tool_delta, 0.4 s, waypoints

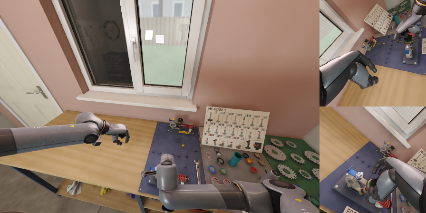R 25 606 277, 0 100 1, 16 -1 99, 25, tips 17 18 108, 26 74 109, 6 44 75, -13 40 67. L -202 494 367, 1 100 1, -78 1 -62, 3, tips 17 -32 123, 25 -60 125, 6 -44 75, -13 -40 66. Base. Camera 728, 0 58 82, 100 0 0

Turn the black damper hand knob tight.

R473484502500500500499t501501499i500500500m500500500r500500500 L497499502500500500501t500500500i500500500m500500500r500500500 B501500501
